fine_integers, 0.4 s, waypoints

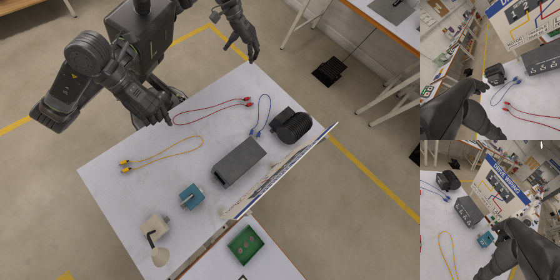R 386 -402 403, 0 0 -100, 100 0 0, 71, tips 15 -12 123, 16 105 124, 6 44 80, -10 40 72, -21 37 70. L 497 11 355, 0 0 -100, -100 0 0, 96, tips 15 12 123, 21 -106 124, 4 -106 125, -13 -107 122, -28 -104 102. Base. Camera 629 -593 928, -10 36 -93, 88 46 9
38552,-40248,40261,-22192,-22190,-5,7125,1509,-1218,12302,1567,10451,12417,589,4364,7969,-1014,3953,7200,-2131,3732,7013,49736,1129,35528,22216,-22205,-41,9600,1506,1198,12309,2108,-10566,12423,398,-10621,12529,-1253,-10688,12155,-2812,-10440,10220,0,0,0

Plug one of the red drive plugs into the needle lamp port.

38996,-39300,39590,-22292,-22013,-191,6192,1511,-376,12399,1551,9660,12493,588,4326,7464,-1021,4056,6611,-2146,3873,5919,49738,1137,35522,22215,-22203,-16,9600,1506,1198,12309,2108,-10566,12423,398,-10621,12529,-1253,-10688,12155,-2812,-10440,10220,0,0,0
